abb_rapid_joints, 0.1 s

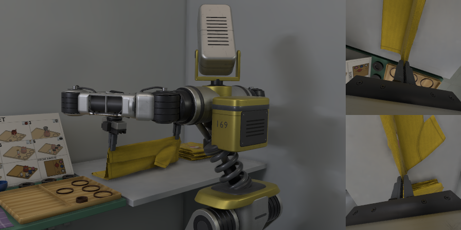R joints 77 44 -71 94 76 -95 -49, 508 -222 143, 14 1 -99, 99 10 14, 5. L joints 91 41 -91 103 84 -86 -23, 471 161 141, 14 2 -99, -99 -9 -14, 4. Torso joints 371. Base. Camera -767 875 432, 76 -64 -11, -64 -77 1
T_ROB_R: MoveAbsJ [77.1,44.5,-71.0,93.8,75.8,-94.6,-49.2], vmax, fine, tool0;
T_ROB_R: g_MoveTo 4.8;
T_ROB_L: MoveAbsJ [91.4,40.8,-91.4,102.5,83.5,-86.5,-22.7], vmax, fine, tool0;
T_ROB_L: g_MoveTo 3.5;
Set_torso [371.4];
Set_base [0.0,0.0,0.0];

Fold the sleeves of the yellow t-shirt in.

T_ROB_R: MoveAbsJ [75.5,47.9,-72.2,99.4,74.4,-91.0,-46.7], vmax, fine, tool0;
T_ROB_R: g_MoveTo 6.0;
T_ROB_L: MoveAbsJ [92.0,42.6,-94.4,107.5,80.9,-83.4,-18.9], vmax, fine, tool0;
T_ROB_L: g_MoveTo 0.0;
Set_torso [372.4];
Set_base [-0.1,0.0,0.0];
